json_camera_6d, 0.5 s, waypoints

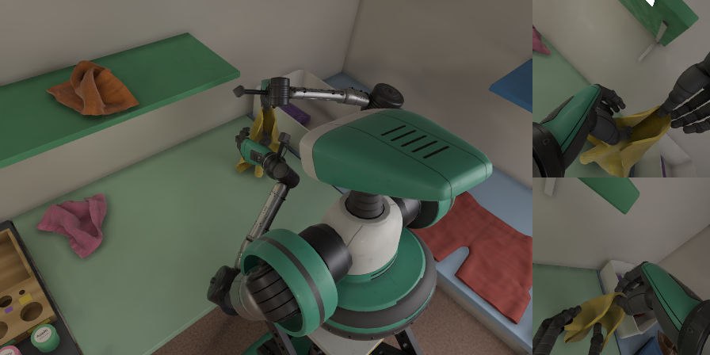R -2 -216 1218, -10 47 88, -2 -88 47, 0, tips 14 40 123, 21 56 125, 4 56 124, -12 52 122, -27 54 109. L -32 -138 1233, 8 -56 83, 99 12 -1, 38, tips 16 -20 124, 21 -73 126, 4 -74 125, -13 -72 122, -28 -74 109. Base. Camera 1015, 9 -68 -72
{"right": {"position": [-0.002, -0.216, 1.218], "rotation": [-0.995, -0.024, -0.097, -0.024, -0.884, 0.466], "gripper": 0.000, "thumb": [0.014, 0.040, 0.123], "index": [0.021, 0.056, 0.125], "middle": [0.004, 0.056, 0.124], "ring": [-0.012, 0.052, 0.122], "little": [-0.027, 0.054, 0.109]}, "left": {"position": [-0.032, -0.138, 1.233], "rotation": [0.091, -0.820, -0.565, 0.993, 0.120, -0.014], "gripper": 0.038, "thumb": [0.016, -0.020, 0.124], "index": [0.021, -0.073, 0.126], "middle": [0.004, -0.074, 0.125], "ring": [-0.013, -0.072, 0.122], "little": [-0.028, -0.074, 0.109]}, "base": [0.000, 0.000, 0.000]}

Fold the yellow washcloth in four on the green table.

{"right": {"position": [-0.003, -0.216, 1.218], "rotation": [-0.995, -0.024, -0.097, -0.024, -0.884, 0.466], "gripper": 0.000, "thumb": [0.017, 0.053, 0.118], "index": [0.020, 0.048, 0.122], "middle": [0.004, 0.054, 0.123], "ring": [-0.012, 0.052, 0.122], "little": [-0.027, 0.054, 0.109]}, "left": {"position": [-0.036, -0.130, 1.232], "rotation": [0.090, -0.820, -0.565, 0.993, 0.119, -0.014], "gripper": 0.037, "thumb": [0.015, -0.021, 0.124], "index": [0.021, -0.073, 0.126], "middle": [0.004, -0.073, 0.125], "ring": [-0.013, -0.074, 0.122], "little": [-0.028, -0.076, 0.109]}, "base": [0.000, 0.000, 0.000]}
